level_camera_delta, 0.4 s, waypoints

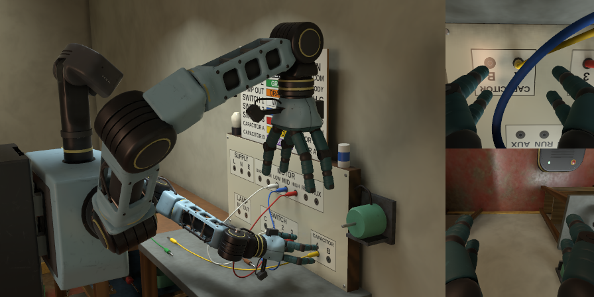R 117 248 957, 0 100 0, -46 0 89, 112, tips 19 -66 131, 19 66 131, -19 66 131, -19 -66 131. L 197 600 1507, 85 26 46, -47 0 88, 78, tips 19 48 132, 19 -46 131, -19 -46 131, -19 46 131. Base. Camera 691, -1 20 98, 100 3 0

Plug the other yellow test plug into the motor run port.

R500500500i500500500m500500500r500500500 L427473482477459529507t500502500i500496500m500496500r500504500 B500500500
